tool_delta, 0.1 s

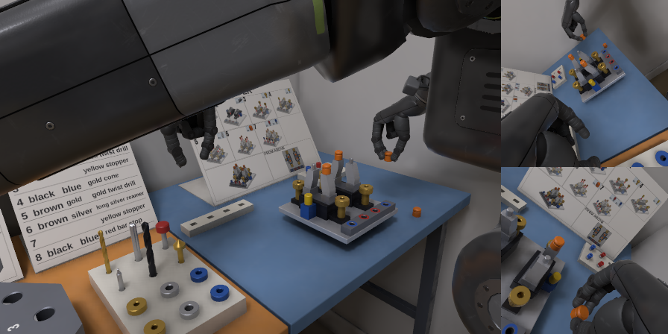R 298 276 770, 0 100 0, -60 0 80, 9, tips 16 33 124, 24 58 125, 6 57 125, -10 41 57, -22 41 51. L -95 174 523, -1 100 0, -73 -1 -68, 14, tips 15 -26 124, 15 -67 126, 6 -43 74, -10 -40 66, -21 -39 59. Base. Camera 425, -2 36 93, 100 4 0

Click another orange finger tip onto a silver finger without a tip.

R557525464500501470491t501520493i498491497m499489495r500501499l500500500 L500500500500500500500t500501500i499501500m500500500r500500500l501501499 B500500500
